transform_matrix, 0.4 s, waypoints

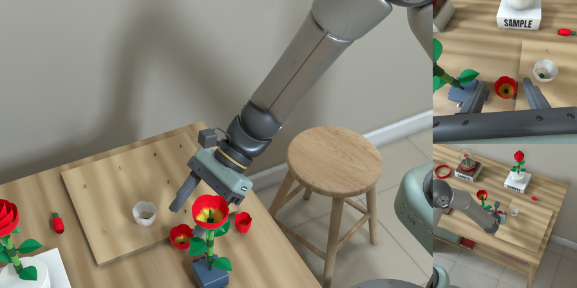R 533 -175 73, 73 17 -66, 23 -97 0, 60. Base. Camera 759 399 849, -32 -65 -69, -90 43 1
matrix: 0.647 0.232 0.727 0.533 0.154 -0.973 0.173 -0.175 0.747 0.000 -0.665 0.073; gripper: 0.060
base: 0.000 0.000 0.000

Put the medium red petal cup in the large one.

matrix: 0.645 0.230 0.728 0.545 0.154 -0.973 0.171 -0.171 0.748 0.002 -0.664 0.045
